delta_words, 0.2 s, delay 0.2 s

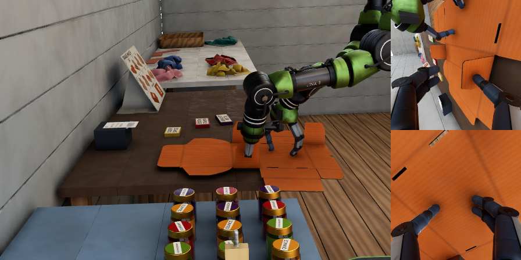R 255 526 1602, -4 100 0, 85 3 -53, 59, tips 0 -39 145, 12 38 147, -12 38 147. L 133 451 1480, -4 53 85, -14 84 -53, 61, tips 0 41 145, 12 -38 147, -12 -38 147. Base. Camera 1326, -1 27 96, 100 5 0

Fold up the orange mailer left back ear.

R down 8 away 1 tipright 3 open 1t500500501i500502501m500503501 L left 1 down 44 away 61 tipaway 0 close 3t500497500i500500500m500500500 B500500500
